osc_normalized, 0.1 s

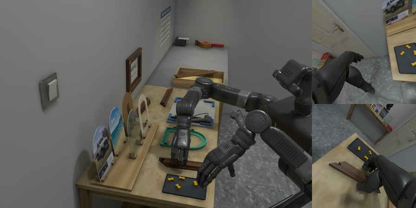R 548 -105 36, 0 0 -100, 42 91 0, 51, tips 15 14 124, 21 80 126, 4 80 125, -12 80 122, -27 82 109. L 563 201 194, 0 0 -100, -100 0 0, 96, tips 15 12 123, 21 -106 124, 4 -106 125, -13 -107 122, -28 -104 102. Base. Camera 968 862 804, -26 -86 -43, -96 27 3

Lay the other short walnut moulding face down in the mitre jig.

[-0.001, -0.002, -0.021, 0.000, 0.000, 0.000, 0.12, 0.000, 0.000, 0.000, 0.000, -0.008, 0.000, 0.000, -0.008, 0.000, 0.000, -0.008, 0.000, 0.000, -0.009, 0.000, 0.000, 0.000, 0.000, 0.000, 0.000, 0.000, -1.00, 0.000, 0.000, 0.000, 0.000, 0.000, 0.000, 0.000, 0.000, 0.000, 0.000, 0.000, 0.000, 0.000, 0.000, 0.000, 0.000, 0.000, 0.000]
